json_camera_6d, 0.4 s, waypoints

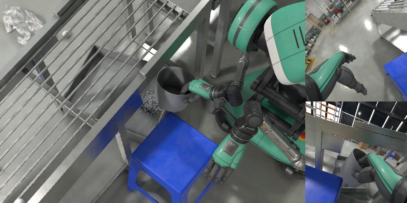R 127 -8 1717, -45 41 79, -68 -73 0, 0, tips 16 42 124, 21 57 125, 5 51 125, -12 49 121, -27 51 109. L 208 188 1350, 4 45 89, 64 -70 32, 96, tips 15 12 123, 21 -106 124, 4 -106 125, -13 -107 122, -28 -104 102. Camera 1972, -4 -45 -89
{"right": {"position": [0.127, -0.008, 1.717], "rotation": [-0.580, 0.542, -0.609, -0.682, -0.732, -0.002], "gripper": 0.000, "thumb": [0.016, 0.042, 0.124], "index": [0.021, 0.057, 0.125], "middle": [0.005, 0.051, 0.125], "ring": [-0.012, 0.049, 0.121], "little": [-0.027, 0.051, 0.109]}, "left": {"position": [0.208, 0.188, 1.350], "rotation": [-0.770, -0.553, 0.319, 0.637, -0.700, 0.323], "gripper": 0.096, "thumb": [0.015, 0.012, 0.123], "index": [0.021, -0.106, 0.124], "middle": [0.004, -0.106, 0.125], "ring": [-0.013, -0.107, 0.122], "little": [-0.028, -0.104, 0.102]}}

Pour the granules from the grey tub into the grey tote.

{"right": {"position": [0.128, 0.060, 1.651], "rotation": [-0.368, 0.658, -0.657, -0.823, -0.559, -0.099], "gripper": 0.000, "thumb": [0.013, 0.066, 0.112], "index": [0.020, 0.041, 0.118], "middle": [0.005, 0.046, 0.122], "ring": [-0.012, 0.046, 0.120], "little": [-0.026, 0.050, 0.109]}, "left": {"position": [0.208, 0.188, 1.351], "rotation": [-0.770, -0.553, 0.319, 0.637, -0.700, 0.323], "gripper": 0.096, "thumb": [0.015, 0.012, 0.123], "index": [0.021, -0.106, 0.124], "middle": [0.004, -0.106, 0.125], "ring": [-0.013, -0.107, 0.122], "little": [-0.028, -0.104, 0.102]}}
